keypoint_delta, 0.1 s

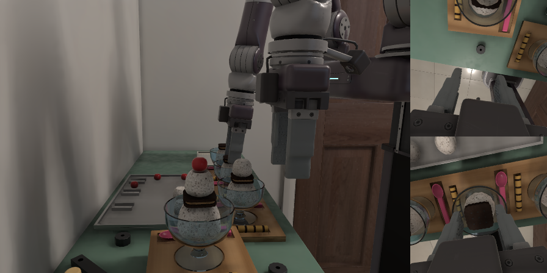R 68 168 686, -12 99 0, -4 -1 100, 53. L 112 100 373, -1 100 0, -5 0 100, 53. Base. Camera 272, 0 18 98, 100 -1 0

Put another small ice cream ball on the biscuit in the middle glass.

R499490500 L500500500 B500500500
